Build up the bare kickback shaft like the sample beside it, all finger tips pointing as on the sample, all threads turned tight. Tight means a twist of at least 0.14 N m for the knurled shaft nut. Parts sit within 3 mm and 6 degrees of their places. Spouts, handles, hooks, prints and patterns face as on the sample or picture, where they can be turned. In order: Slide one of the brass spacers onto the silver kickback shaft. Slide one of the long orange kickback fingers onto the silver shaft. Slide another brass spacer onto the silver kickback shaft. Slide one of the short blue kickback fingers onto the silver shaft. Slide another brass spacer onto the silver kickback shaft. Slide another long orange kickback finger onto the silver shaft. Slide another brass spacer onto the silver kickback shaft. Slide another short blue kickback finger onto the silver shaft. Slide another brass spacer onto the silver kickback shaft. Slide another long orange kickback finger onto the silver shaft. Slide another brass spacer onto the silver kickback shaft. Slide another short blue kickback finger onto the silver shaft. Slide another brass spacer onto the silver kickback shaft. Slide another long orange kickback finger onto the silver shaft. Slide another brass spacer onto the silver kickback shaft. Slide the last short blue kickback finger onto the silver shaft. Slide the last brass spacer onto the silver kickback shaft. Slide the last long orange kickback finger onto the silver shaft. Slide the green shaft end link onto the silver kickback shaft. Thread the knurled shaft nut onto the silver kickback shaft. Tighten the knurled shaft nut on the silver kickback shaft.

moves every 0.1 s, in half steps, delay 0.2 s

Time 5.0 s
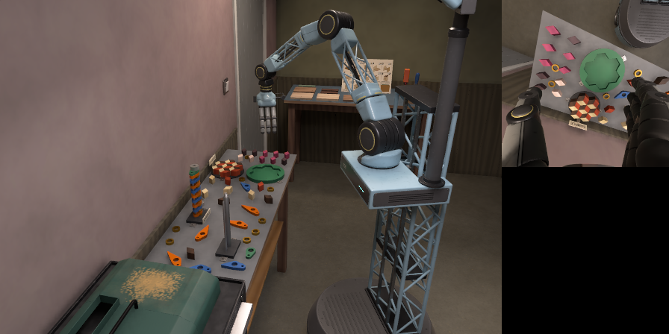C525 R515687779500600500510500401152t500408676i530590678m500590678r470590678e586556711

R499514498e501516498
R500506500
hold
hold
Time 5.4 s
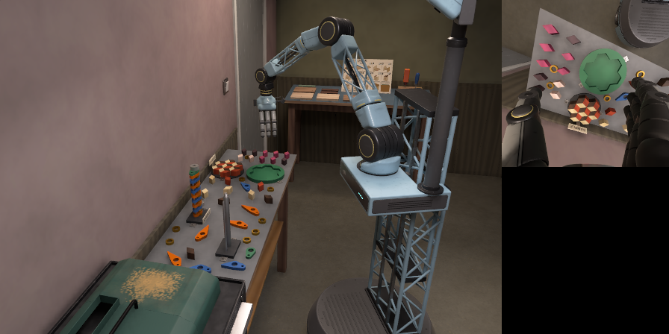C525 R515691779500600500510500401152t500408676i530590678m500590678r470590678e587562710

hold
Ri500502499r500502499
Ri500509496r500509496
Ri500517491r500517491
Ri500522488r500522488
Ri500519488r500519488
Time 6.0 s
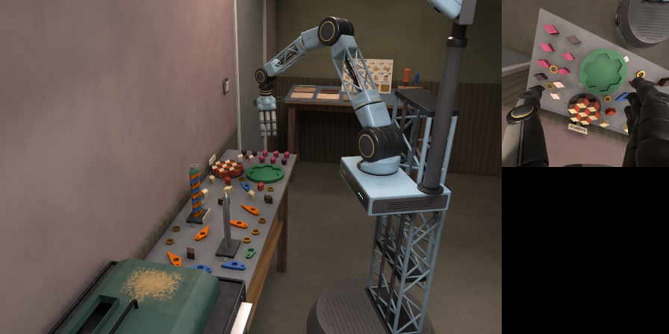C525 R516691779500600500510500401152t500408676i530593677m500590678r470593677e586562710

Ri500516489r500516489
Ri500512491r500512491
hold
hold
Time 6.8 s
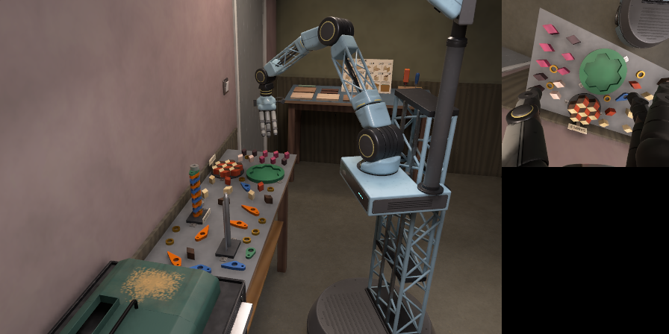C525 R515691778500600500511500401152t500408676i530623658m500590678r470623658e586562710

R483526397498482499500t500510499m500490499
R484526391498480499500t500508499m500490499
R483526389498480501500t500507500m500490500
R484524391498480501500t500506500m500490500
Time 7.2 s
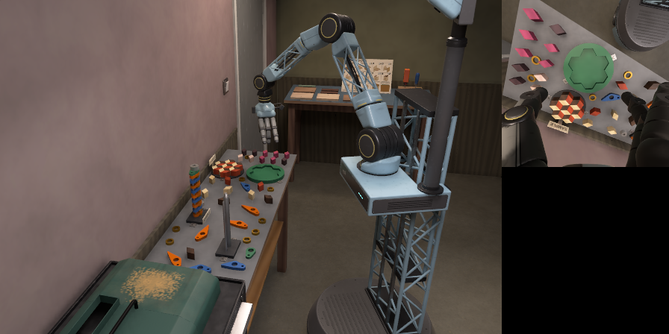C525 R513696761500600499522499402133t500420676i530623658m500577678r470623658e586557704

R484526391498482499500t500507500m500489500
R481526389498480499500t500507500m500489500
R484528391498480499500t500508500m500489500
R486526390496480499500t500508500m500489500
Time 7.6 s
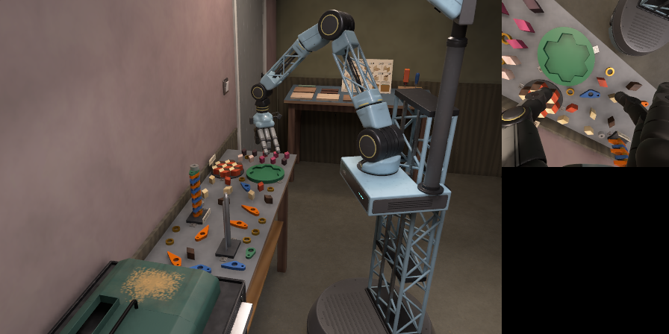C525 R510701738501600499535498406112t500428676i530623658m500564678r470623658e583554697

R484526391496482499500t500509500m500489499
R482526391498482501500t500509500m500489494
R484526391498480501500t500509500m500489489
R483526389498480499500t500509500m500489485
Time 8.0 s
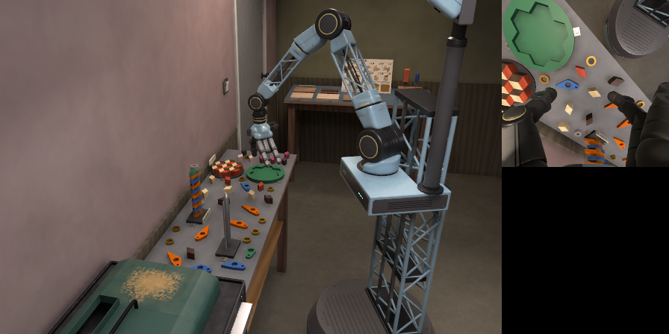C525 R506707715502600497548497412090t500437676i530623658m500550678r470623658e579552691

R484526391498480499500t500509499m500490488
R484526391498480499500t500509496m500496493
R484526391498482499500t500510492m500497498
R483526389498482499500t500511487
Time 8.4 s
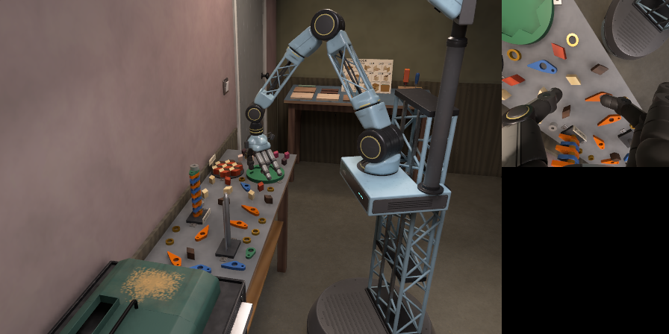C525 R503713690503600497561496421062t500448676i530623658m500533661r470623658e571553684

R481526389498480499500t500510485
R484526391498480501500t500509489m500499500
R484526391498480501500t500506500i500500499m500492497r500500499
R484526391498480499500t500496505i500501498m500499500r500501498
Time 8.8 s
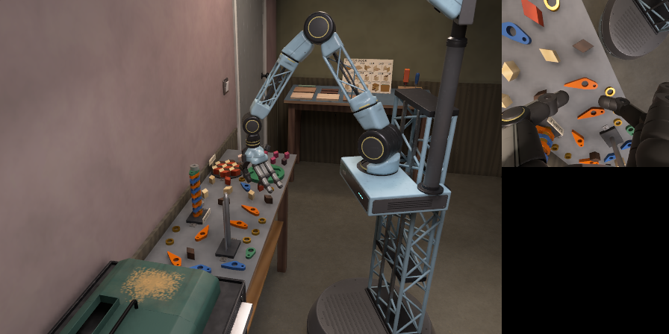C525 R499718667505600496572494430046t500463661i530623658m500532660r470623658e562555677

R483528389498480499500t500498499
R484528391498482499500t500501496
R486528390498482499500t500503497i500504496m500496498r500504496
R484526391498482501500t500508498i500501499m500486494r500501499
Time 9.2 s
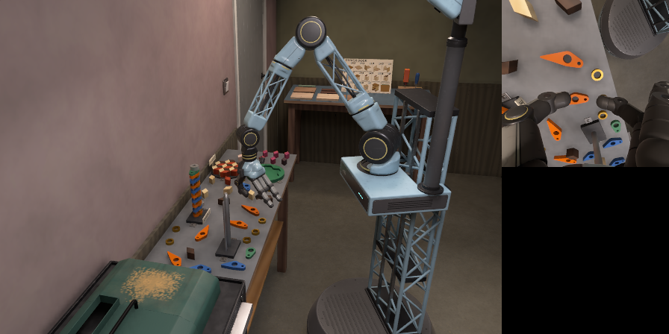C525 R496724644506600496581493441043t500463660i530619662m500530660r470619662e551559669

R484526392498480501500t500501500i500506495m500502501r500506495
R485526396498480501500t500501500
R487526412498484499500t500498500i500505496m500509503r500505496
R489522435500490500500t500499500i500503497r500503497
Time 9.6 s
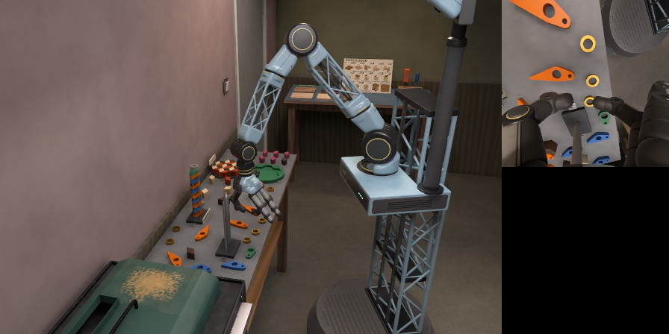C525 R493729625507600496587492451031t500468658i530618663m500522657r470618663e543563661

R494520460500494500500
R496516478498496501500
R498512492
hold
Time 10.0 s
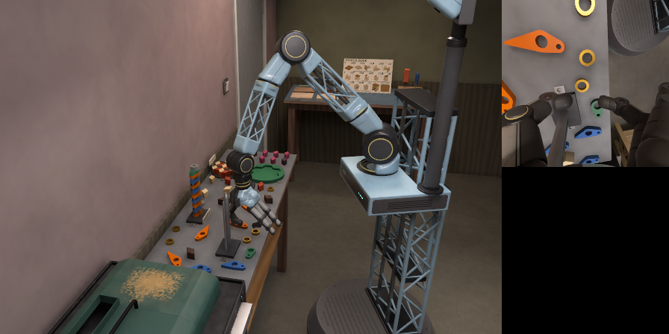C525 R491734610508600497591491459041t500467658i530624657m500531660r470624657e535569653

hold
hold
R501520504
R500540506
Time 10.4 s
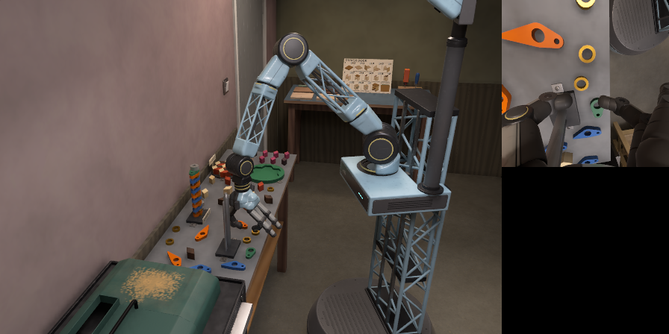C525 R491735609508600496591491459041t500467658i530625657m500531660r470625657e534570653

R499554504
R499554502
R500544500
R501530502502500499500
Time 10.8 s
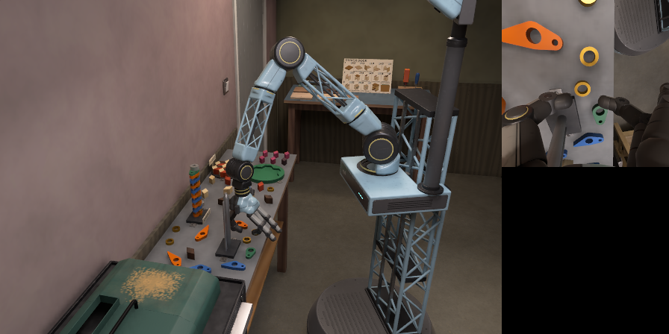C525 R491742610508600496591491459041t500467658i530625657m500531660r470625657e530574653

R500514500
hold
hold
hold
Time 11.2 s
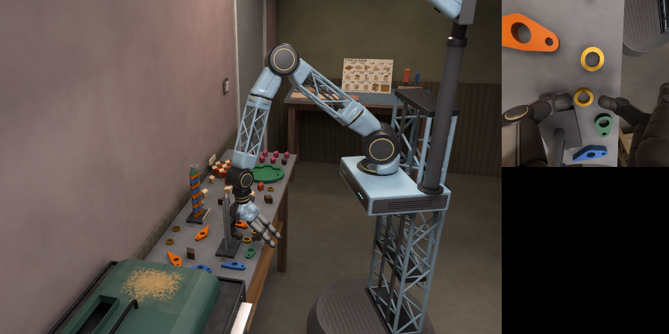C525 R491749610509600496591491459041t500467658i530625657m500531660r470625657e526578651

hold
Rt500503500m500498500
Rt500507500m500495500
Rt500506500
Rm500495500
Rt500502500m500495500
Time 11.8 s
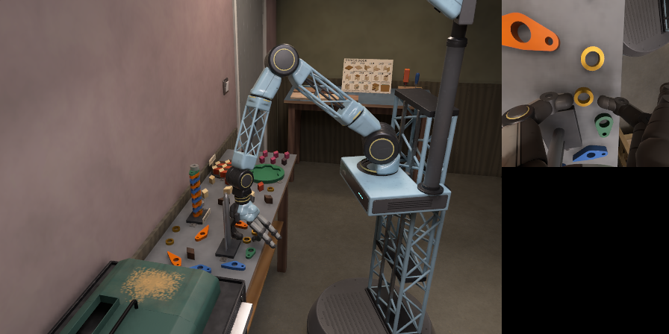C525 R491749610508600497591491459034t500471658i530625657m500528660r470625657e526578650

Rt500502500m500495500
Rt500503500m500495500
Rt500503500m500495500
Rt500500499i500499501m500497499r500499501
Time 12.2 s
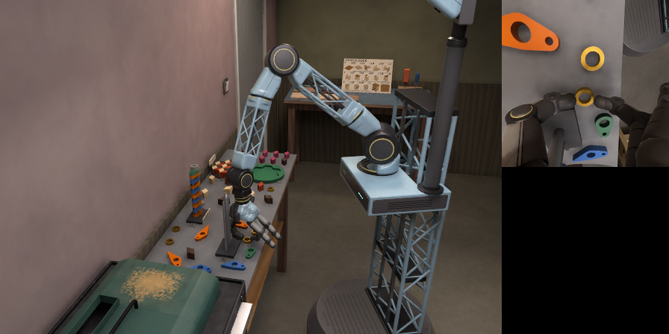C525 R491749610508600497591491459027t500473658i530625657m500523660r470625657e526578650

R501500502t500503497i500494505m500492495r500494505
Rt500507496i500493506m500487493r500493506
Rt500508496i500492506m500486493r500492506
Rt500510496i500492506m500485493r500492506
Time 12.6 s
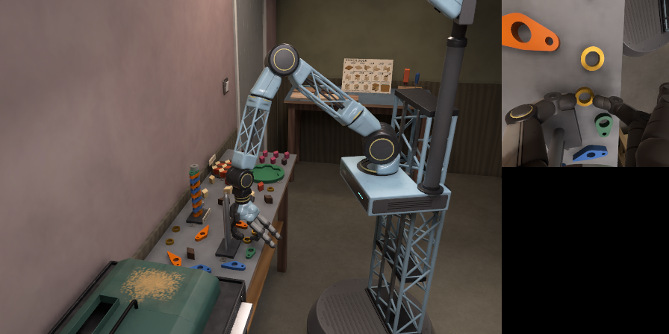C525 R491749610508600497591491459025t500473658i530623658m500522660r470623658e526578651

Ri500492506r500492506
Ri500492505r500492505
Ri500492505r500492505
Ri500492505r500492505
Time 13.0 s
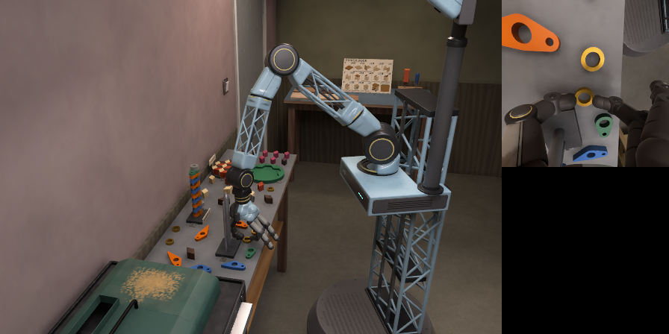C525 R491749610508600497591491459025t500474658i530612667m500522660r470612667e526578651

Ri500492505r500492505
R500498500i500492505r500492505
R500484500i500493504r500493504
R501464502498498501500e524474506
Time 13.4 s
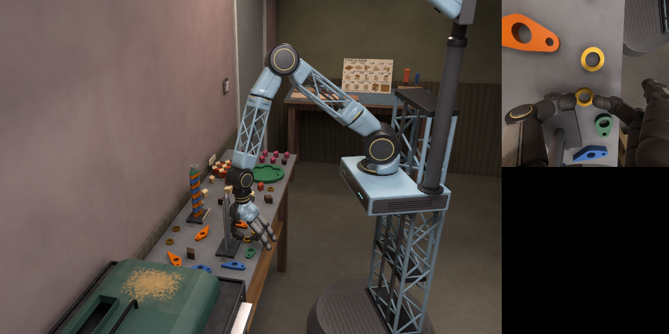C525 R491749610508600497591491459025t500474658i530602673m500522660r470602673e526578651

R500436508497498503500e543456522
R501414512495496503500e558444539
R498398515495494503500
R492390510497492503500
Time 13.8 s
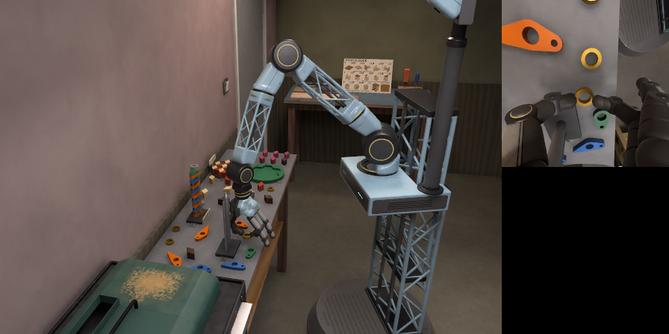C525 R491742611507600496591491460025t500474658i530597676m500522660r470597676e531573652

R487386499498492501500
R483384492498490501500
R479386489500488500500
R475388484502486499500
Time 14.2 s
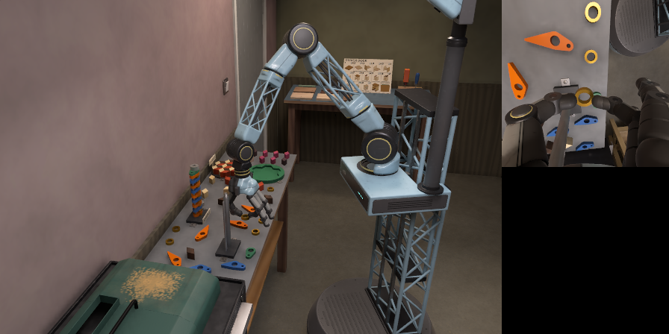C525 R489720612505600494593493465023t500474658i530597676m500521660r470597676e545561660

R474390478504486499500
R470392473504488499500
R465396468502488499500
R459406461502486499500
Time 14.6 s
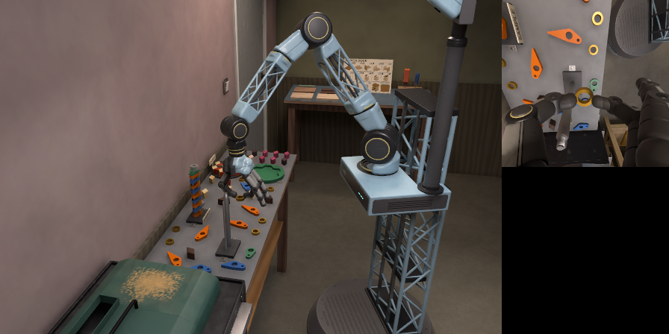C525 R484694609505600496597494475023t500474659i530597676m500521660r470597676e558552659

R460426459504488499500
R465448460504490499500t500510495m500485493
R473470470502494499500
R481482482500496500500
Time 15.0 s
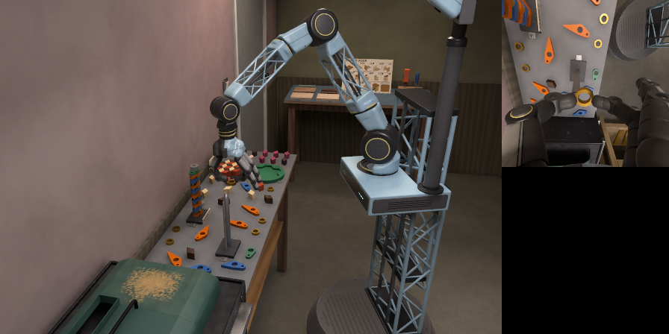C525 R477677602505600498598494482023t500474659i530597676m500521660r470597676e559551656

R490490492
R497496497
hold
hold
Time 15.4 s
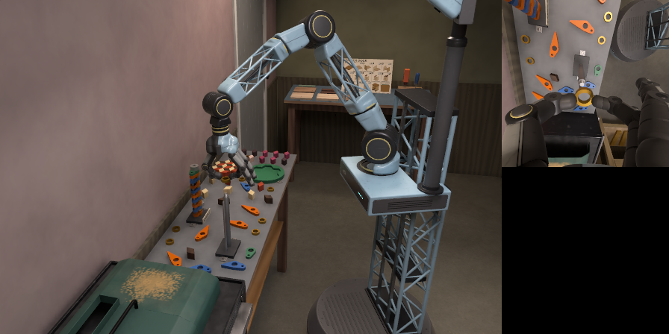C525 R473672598506600499599494486023t500474659i530597676m500520660r470597676e557552655

R500510500
R500518500502500501500
R500524500
R500524500503500503500
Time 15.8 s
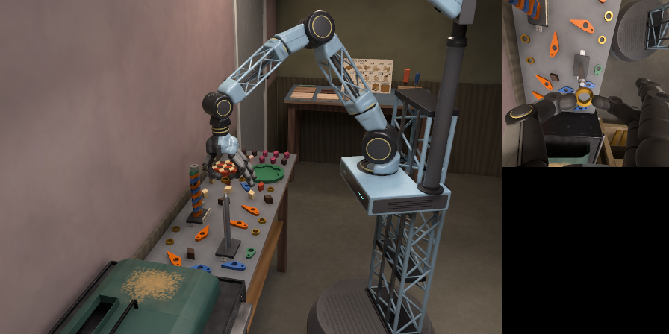C525 R473674598506600500599495486023t500474659i530597676m500520660r470597676e556552654

R500524500
R500524500
R498524501501500502500
R499524502501500504500
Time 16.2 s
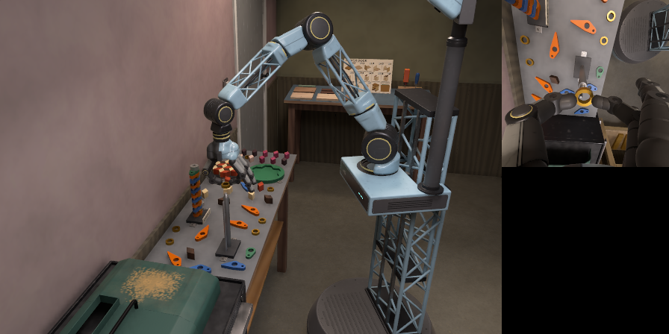C525 R473679598504600501599496486023t500474659i530597676m500520660r470597676e554553654

R501522502
R502522499
R500522500
R500524500
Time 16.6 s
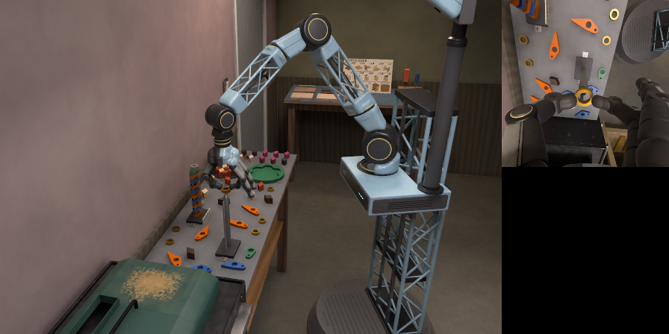C525 R473684598503600501599498486023t500474659i530597676m500520660r470597676e553554653

R500524500
R500526500
R500528500498500501500
R500532500492500502500
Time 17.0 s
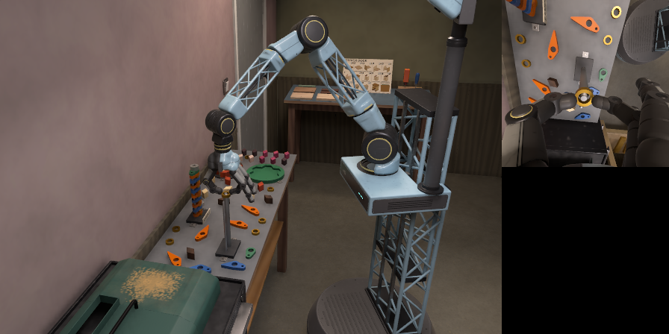C525 R473689598503600501599498486023t500474659i530597676m500520660r470597676e550556653

R501534502480500503500
R501534502470500504500
R501534504462500506500
R501536504460500506500
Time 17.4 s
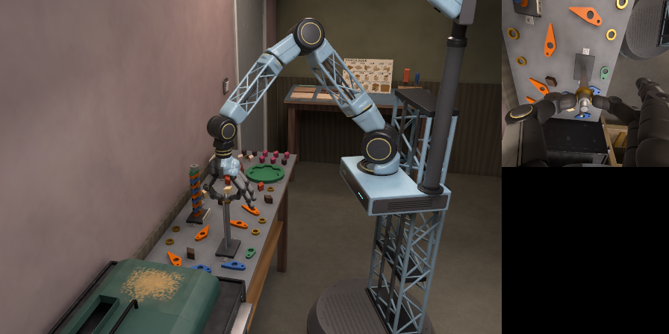C525 R473696598501600492599498486023t500474659i530597676m500520660r470597676e548558657

R501538502458500507500
R501538502458500507500
R501536502460500506500
R501536502464500505500
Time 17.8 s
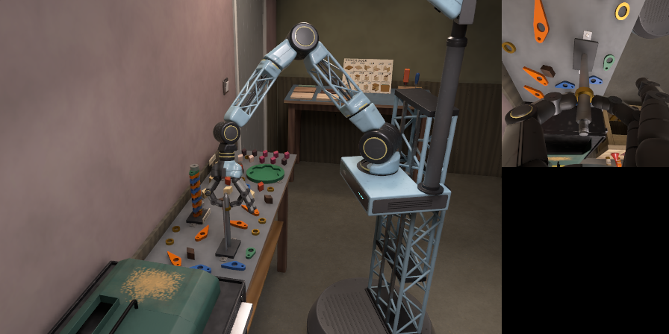C525 R473703598497594466599498487023t500474659i530597676m500520660r470597676e546565675

R500542500472500505500e485586599
R500552500482500503500e480582573
R500572500e468576544
R500592500e458580528
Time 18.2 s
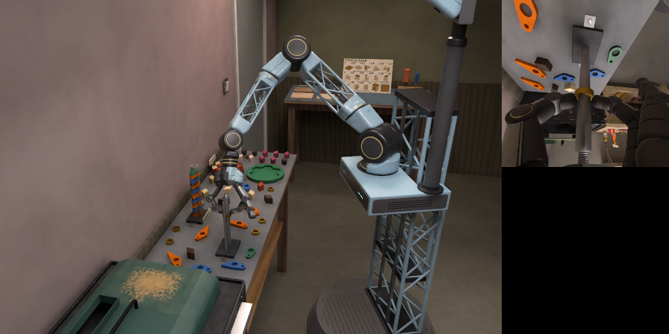C525 R473711598494584446599499487023t500474659i530597676m500520660r470597676e543581698

R501602498e454576514
R500600500499500498500e455568503
R500584500498500492500e458564499
R500568500498502486500e465560501
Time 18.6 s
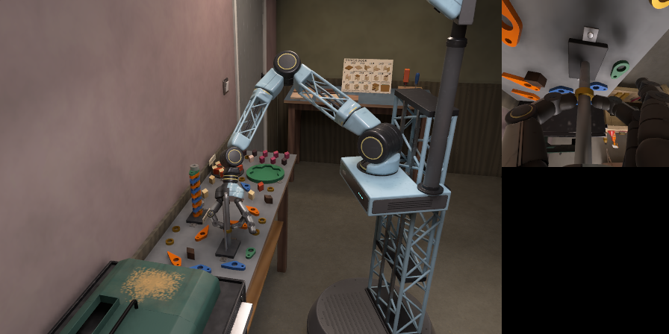C525 R473729598494582444599498487023t500474659i530597676m500520660r470597676e536597705

R500550500499500488500e473550499
R500536500500500492500e481536497
R502518499e491516498
R502508499e495506497
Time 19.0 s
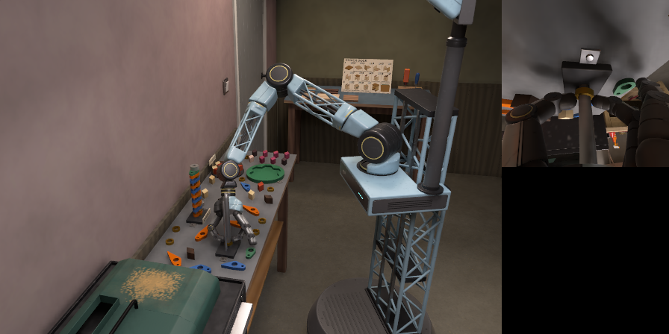C525 R473742598501582442599490487023t500474658i530597676m500520661r470597676e529610706

Re499496496
R502500499
hold
Rt500508496m500488494
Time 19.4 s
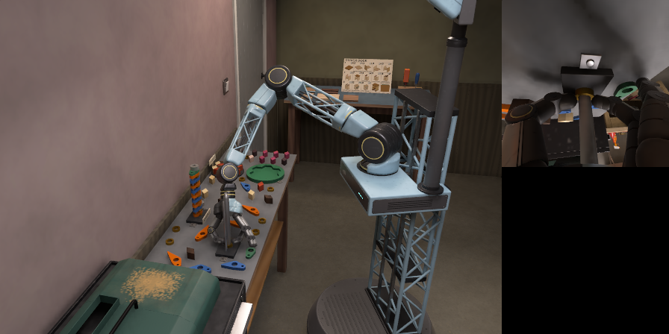C525 R473744598501582442599490487023t500474658i530597676m500521661r470597676e527612706

Rt500503499m500496498
Rt500499500m500501500
hold
Rt500499500m500502500
Rt500498500
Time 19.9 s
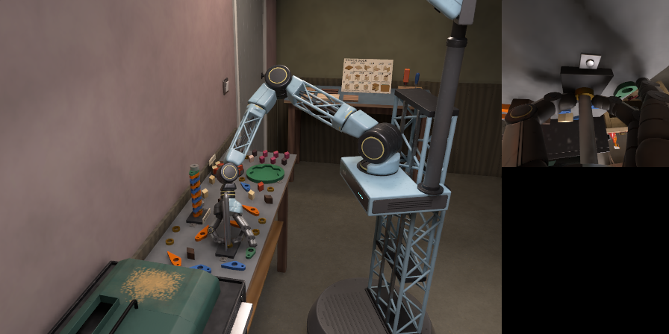C525 R473744598501582443599489487024t500473658i530597676m500521661r470597676e527612706

Rt500496500m500503500
Rt500493500i500509495m500508500r500509495
Rt500491500i500516490m500510499r500516490
Ri500516490m500509499r500516490
Rt500496500i500516489r500516489
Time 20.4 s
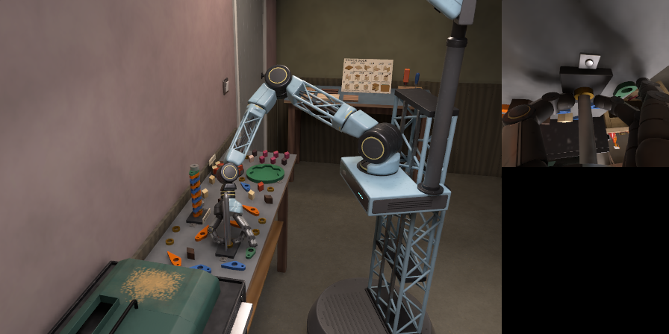C525 R473744598501582443599489487032t500470658i530598675m500525661r470599675e527612705

Rt500499500i500513491r500513491
Ri500509492r500509492
Ri500505496r500505496
R499498502502498499500i500504497r500504497
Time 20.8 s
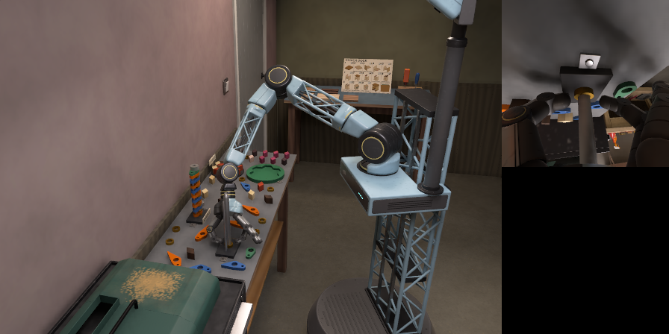C525 R473744598501582443599489487047t500464658i530620661m500533660r470620661e527612706

R494494518506490498500i500503497r500503497
R484486535512478499500i500502498r500502498
R466480544521464501500
R446476539525454502500i500501499r500501499e474506465
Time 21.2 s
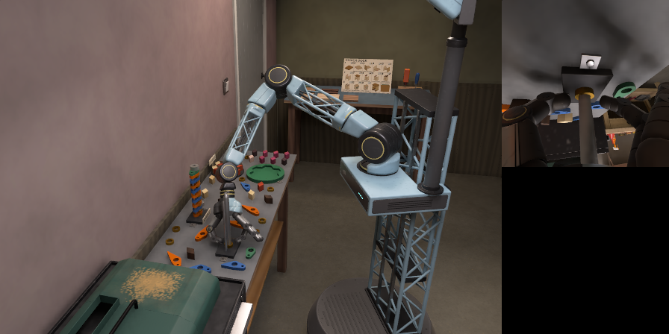C525 R472743600504583445599489491047t500464658i530623658m500534660r470623658e527611705

R422478518526448504500e454532452
R403482501524448504500e441544431
R393486478522450507500e433556418
R393490462521456509500e431558404
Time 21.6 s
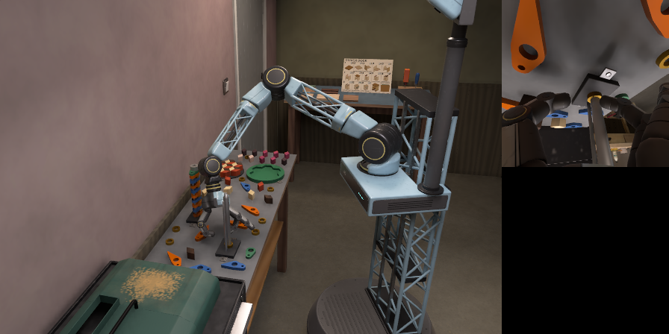C525 R462739607516590460598490518047t500464658i530624657m500534660r470624657e523613700

R398494450519466509500e439544392
R404496434517478510500e445540386
R416498417516490512500e456530386
R430500405516500512500e463524382
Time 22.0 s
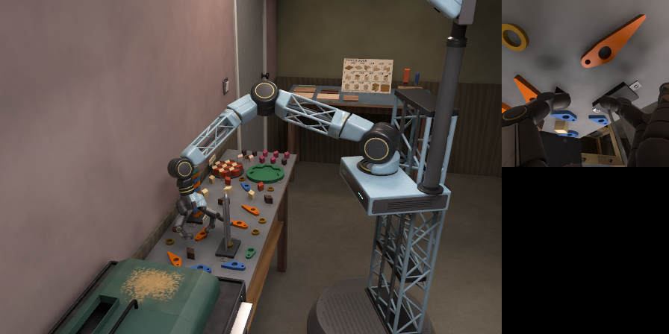C525 R441737602522595479588490546047t500464658i530625657m500534660r470625657e510624681

R440498396516508512500
R446502390516512512500
R447504392514512513500
R447506394513512511500
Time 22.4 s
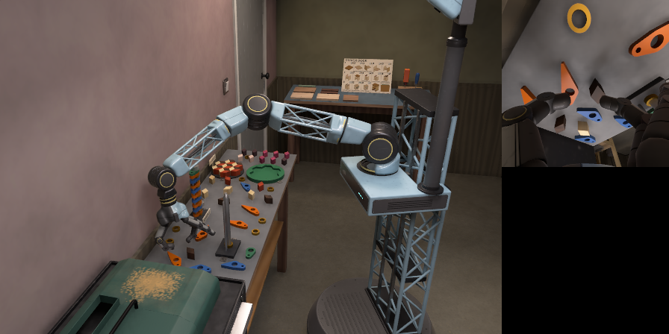C525 R426737584516598489588491547047t500464658i530625657m500534660r470625657e501631657

R450516404511508512500
R458530418509504512500
R469542446507498511500
R480550470504496509500
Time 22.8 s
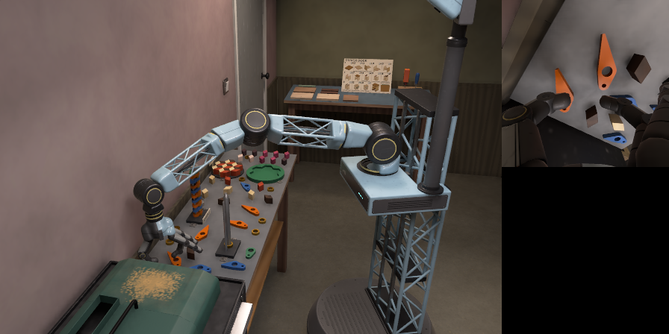C525 R415739563509600498592492539047t500464658i530625657m500534660r470625657e499638630

R488546487
R495532495501498504500
R500516500
hold
